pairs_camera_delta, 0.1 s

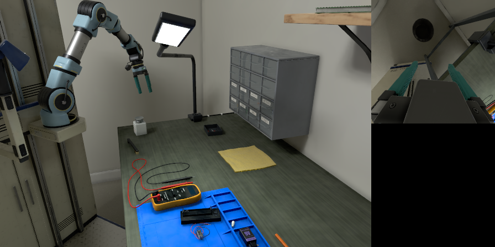R -235 -189 1588, 23 94 26, 75 0 -66, 80. Camera 541, -4 -93 -37

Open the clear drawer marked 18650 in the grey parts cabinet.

position x=+44 y=+17 z=-34 rotation rx=-1.7 ry=+4.9 rz=-3.9
